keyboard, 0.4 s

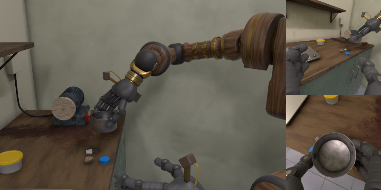R -123 339 881, -58 77 -27, -42 0 91, 77, tips 0 -47 145, 23 45 147, 0 48 147, -23 45 147. L -3 341 551, -74 -3 67, 67 0 74, 108, tips 0 64 145, 23 -62 146, 0 -62 146, -23 -62 146. Camera 1228, 0 28 96, 100 1 0

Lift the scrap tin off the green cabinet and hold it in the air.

R> d3 r1 s10 q2 x15 thumb 0 2 -1 index 0 -1 0 middle 0 -1 0 ring 0 -1 -1 L> x1
